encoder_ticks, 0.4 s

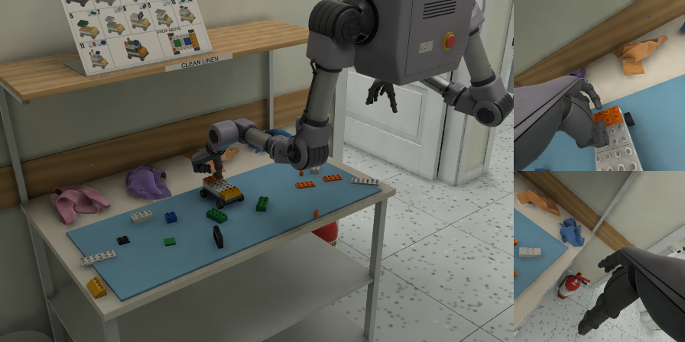R joints -26 19 140 9 -75 14, 330 -311 237, 0 0 -100, 100 0 0, 96, tips 15 -12 123, 26 105 124, 5 106 125, -16 106 122, -40 102 103. L joints 3 6 86 5 -52 13, 506 305 78, 2 -13 -99, -98 -19 1, 10, tips 15 -29 108, 22 -64 110, 5 -43 74, -11 -40 66, -27 -38 59. Torso joints 603. Base. Camera -948 1187 935, 72 -53 -44, -60 -80 -1
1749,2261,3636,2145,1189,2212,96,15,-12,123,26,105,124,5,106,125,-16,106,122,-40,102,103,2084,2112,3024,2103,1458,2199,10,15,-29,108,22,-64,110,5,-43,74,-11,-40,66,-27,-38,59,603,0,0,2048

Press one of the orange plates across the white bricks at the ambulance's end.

1750,2259,3635,2145,1189,2211,96,15,-12,123,26,105,124,5,106,125,-16,106,122,-40,102,103,2089,2067,3008,1963,1458,2224,3,15,-28,107,22,-55,109,5,-44,73,-11,-40,66,-27,-38,59,603,0,0,2048
